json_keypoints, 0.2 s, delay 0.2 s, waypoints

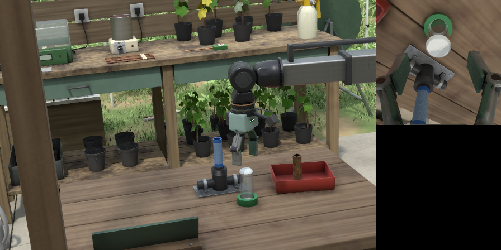R 798 72 139, 0 0 -100, 56 83 0, 72. Base. Camera 834 1679 770, 7 -95 -31, -100 -5 -7
{"arm": {"points": [798.5, 71.7, 258.8, 772.5, 33.5, 138.9, 824.3, 109.6, 138.7]}, "base": [0.0, 0.0, 0.000]}

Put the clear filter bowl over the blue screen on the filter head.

{"arm": {"points": [798.3, 71.6, 215.3, 776.8, 40.6, 95.4, 819.4, 102.3, 95.2]}, "base": [0.3, -0.1, 0.000]}
